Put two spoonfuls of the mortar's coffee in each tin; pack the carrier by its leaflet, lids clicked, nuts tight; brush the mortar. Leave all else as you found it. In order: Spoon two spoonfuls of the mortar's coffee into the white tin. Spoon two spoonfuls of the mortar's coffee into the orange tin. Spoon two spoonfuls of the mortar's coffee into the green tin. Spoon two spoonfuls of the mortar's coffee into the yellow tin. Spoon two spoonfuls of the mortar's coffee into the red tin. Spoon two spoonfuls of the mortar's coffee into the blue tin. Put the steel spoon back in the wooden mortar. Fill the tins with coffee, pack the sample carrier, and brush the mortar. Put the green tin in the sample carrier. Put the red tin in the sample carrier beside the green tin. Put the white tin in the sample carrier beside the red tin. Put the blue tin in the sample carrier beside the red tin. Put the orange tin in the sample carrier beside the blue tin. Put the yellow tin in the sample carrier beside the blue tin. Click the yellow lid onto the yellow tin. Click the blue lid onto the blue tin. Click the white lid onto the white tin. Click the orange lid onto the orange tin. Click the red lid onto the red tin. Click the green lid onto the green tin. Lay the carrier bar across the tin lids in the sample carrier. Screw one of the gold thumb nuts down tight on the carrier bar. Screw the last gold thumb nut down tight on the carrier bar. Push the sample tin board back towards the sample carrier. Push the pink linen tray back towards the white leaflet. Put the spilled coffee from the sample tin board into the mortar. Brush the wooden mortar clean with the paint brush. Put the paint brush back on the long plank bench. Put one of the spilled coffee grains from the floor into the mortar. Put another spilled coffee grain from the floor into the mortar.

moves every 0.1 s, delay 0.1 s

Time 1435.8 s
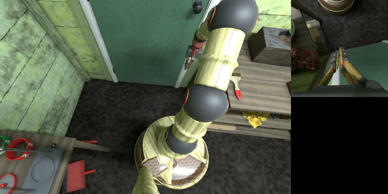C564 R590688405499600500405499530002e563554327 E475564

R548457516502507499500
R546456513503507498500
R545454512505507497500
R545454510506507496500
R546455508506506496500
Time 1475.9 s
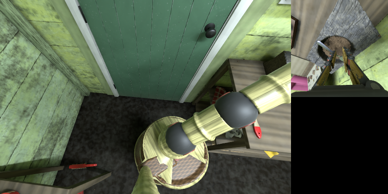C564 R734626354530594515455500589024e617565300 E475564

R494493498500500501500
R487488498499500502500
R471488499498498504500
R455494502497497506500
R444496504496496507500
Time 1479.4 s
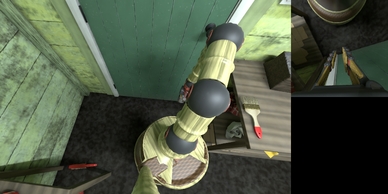C564 R581756360500600499406501535024e572584341 E475564

R480559507501494500500
R482560506501495500500
R484560506501495500500
R486561505502496500500
R488561505502497500500
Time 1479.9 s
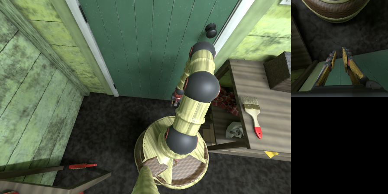C564 R571790363500600499403500526024e568616355 E475564

R492559510501497500500
R496557517
R501555525502499500500
R505553530
R508550536
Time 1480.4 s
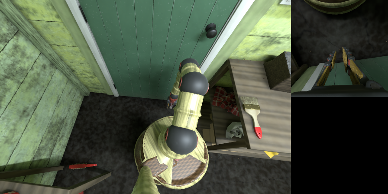C564 R569819371500600499403500523024e566643359 E475564

R509549538501500500500
R508545536
R507540531e494558480
R505530520
R503519509
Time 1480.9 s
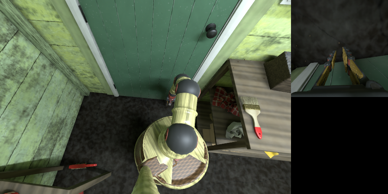C565 R573846389500600499403500523024e564679354 E475564

R502508505
hold
R500498501
hold
R500499499
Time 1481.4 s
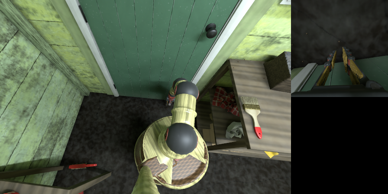C564 R574849390500600500403500523024e564682353 E475564

R500505497
R499514494
R498527488
R498537484
R499534488
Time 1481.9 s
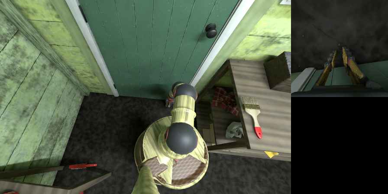C564 R573860386500600499403500523024e563694349 E475564

R499522496
R500512501
R500507499
R500503499
hold
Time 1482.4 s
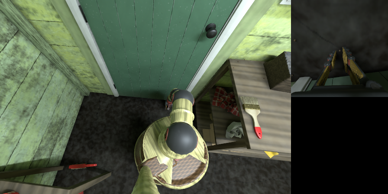C564 R573868385500600500403500523024e562703345 E475564

hold
R500499499
R500496499
hold
R499497499
R499500498
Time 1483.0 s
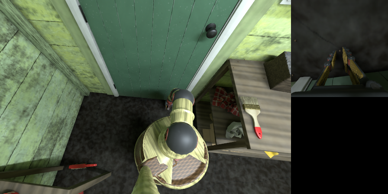C564 R573867385500600500403500523024e562702345 E475564

R500503499
hold
hold
R500501500500500500490
R500501500500500500490
R500501500501500500490
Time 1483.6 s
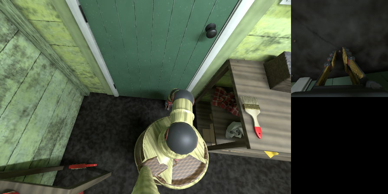C564 R573868384500600500403500523024e562702345 E475564

hold
R500501500500500500500
R500501500500500500490
R499500499500500500493
hold
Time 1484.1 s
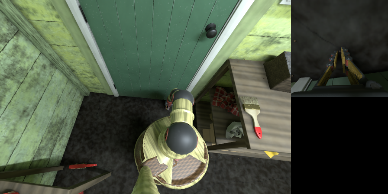C564 R573868384500600500403500523008e562703345 E475564

R500499500
hold
R500498500
R500493500
R501486500
R507474499501501500500
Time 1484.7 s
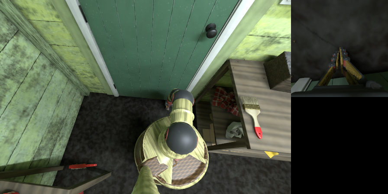C564 R573867384500600500403500523003e562700346 E475564

R516467497500503500500
R533474493500508500500
R549487487499511500500
R556496481499513500500
R556498481500513500500
